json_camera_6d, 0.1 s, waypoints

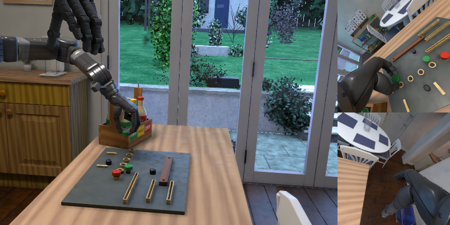R -172 -123 651, -4 97 22, 85 15 -51, 96, tips 15 -12 123, 21 106 124, 4 106 125, -13 107 122, -28 104 102. L -157 67 1330, -4 97 22, -99 -7 11, 21, tips 15 -28 124, 24 -63 126, 6 -65 125, -10 -42 57, -22 -41 52. Base. Camera 494, 4 -97 -23
{"right": {"position": [-0.172, -0.123, 0.651], "rotation": [0.529, -0.169, 0.832, 0.848, 0.151, -0.508], "gripper": 0.096, "thumb": [0.015, -0.012, 0.123], "index": [0.021, 0.106, 0.124], "middle": [0.004, 0.106, 0.125], "ring": [-0.013, 0.107, 0.122], "little": [-0.028, 0.104, 0.102]}, "left": {"position": [-0.157, 0.067, 1.330], "rotation": [-0.122, 0.213, -0.969, -0.992, -0.066, 0.110], "gripper": 0.021, "thumb": [0.015, -0.028, 0.124], "index": [0.024, -0.063, 0.126], "middle": [0.006, -0.065, 0.125], "ring": [-0.010, -0.042, 0.057], "little": [-0.022, -0.041, 0.052]}, "base": [0.000, 0.000, 0.000]}

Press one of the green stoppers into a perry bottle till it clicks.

{"right": {"position": [-0.171, -0.122, 0.650], "rotation": [0.528, -0.173, 0.832, 0.848, 0.155, -0.506], "gripper": 0.096, "thumb": [0.015, -0.012, 0.123], "index": [0.021, 0.106, 0.124], "middle": [0.004, 0.106, 0.125], "ring": [-0.013, 0.107, 0.122], "little": [-0.028, 0.104, 0.102]}, "left": {"position": [-0.135, -0.018, 1.423], "rotation": [-0.122, 0.220, -0.968, -0.992, -0.060, 0.112], "gripper": 0.007, "thumb": [0.017, -0.047, 0.118], "index": [0.022, -0.054, 0.123], "middle": [0.006, -0.058, 0.122], "ring": [-0.011, -0.043, 0.056], "little": [-0.022, -0.042, 0.051]}, "base": [0.000, 0.000, 0.000]}
